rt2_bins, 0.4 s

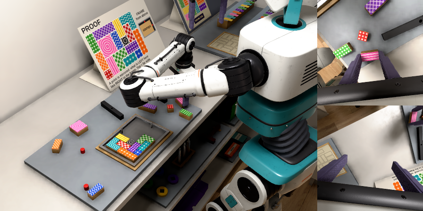R 498 -82 263, 1 1 -100, 26 97 1, 128. L 374 148 47, 0 0 -100, 99 -12 0, 48. Base. Camera -518 945 992, 61 -47 -63, -61 -79 0

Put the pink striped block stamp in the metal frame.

0 128 128 128 128 128 128 0 119 149 164 127 128 141 179 128 128 128
